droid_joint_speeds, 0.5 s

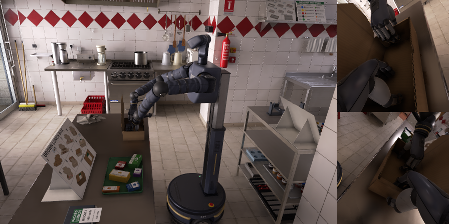R joints 60 35 -81 77 100 -52 -58, 541 -107 914, 0 0 -100, 8 100 0, 11, tips 15 35 123, 20 60 124, 4 62 125, -12 63 121, -27 65 109. L joints 93 19 -143 82 -13 5 111, 553 68 897, 1 0 -100, -46 89 -1, 53, tips 15 -13 124, 21 -80 125, 4 -81 125, -13 -81 121, -27 -83 110. Torso joints 829. Base. Camera 538 1677 1740, -14 -91 -38, -99 14 3

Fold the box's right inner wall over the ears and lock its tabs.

[0.15, 0.04, 0.00, 0.09, 0.07, -0.12, 0.04, 0.73, 0.000, -0.013, 0.002, 0.002, 0.009, 0.002, 0.000, 0.007, 0.002, 0.000, 0.008, 0.002, 0.000, 0.006, 0.000, -0.01, 0.00, 0.00, -0.01, 0.00, 0.00, 0.00, 0.48, 0.000, 0.000, 0.000, 0.000, -0.002, 0.000, -0.002, 0.003, -0.001, 0.000, 0.000, 0.000, 0.000, 0.000, 0.000, 0.002, 0.000, 0.000, 0.000]
